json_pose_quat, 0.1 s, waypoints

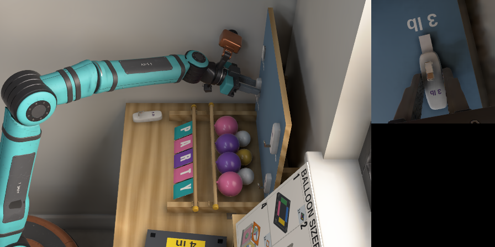R 951 153 961, 88 -26 -40, 28 96 0, 26. Camera 298 -1176 2358, 20 65 -73, 96 -29 1
{"arm": {"position": [0.951, 0.153, 0.961], "rotation": [0.541, 0.120, 0.829, -0.076], "gripper": 0.026}}

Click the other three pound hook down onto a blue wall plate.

{"arm": {"position": [0.951, 0.153, 0.952], "rotation": [0.541, 0.117, 0.830, -0.073], "gripper": 0.000}}
